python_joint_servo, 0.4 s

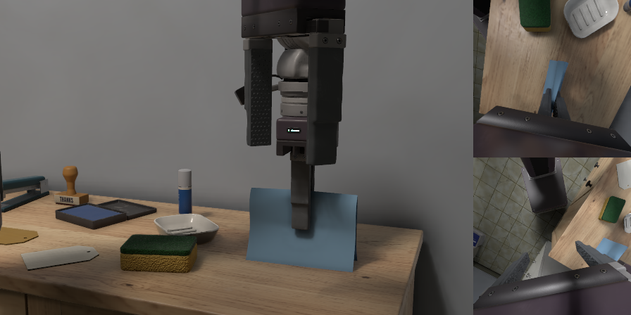R joints -26 30 101 0 49 26, 407 -22 963, 0 0 -100, 0 100 0, 110. L joints -1 64 69 0 47 -42, 541 179 821, 0 0 -100, 68 74 0, 7. Torso joints 666. Camera 154 -489 1038, 39 91 -17, 92 -40 0
right.servo_j([-0.448, 0.519, 1.765, -0.001, 0.858, 0.448])
right.gripper.move(0.110)
left.servo_j([-0.016, 1.112, 1.205, 0.004, 0.819, -0.730])
left.gripper.move(0.007)
torso.move(0.666)

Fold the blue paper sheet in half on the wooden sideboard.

left.servo_j([-0.018, 1.085, 1.203, 0.000, 0.857, -0.726])
left.gripper.move(0.002)
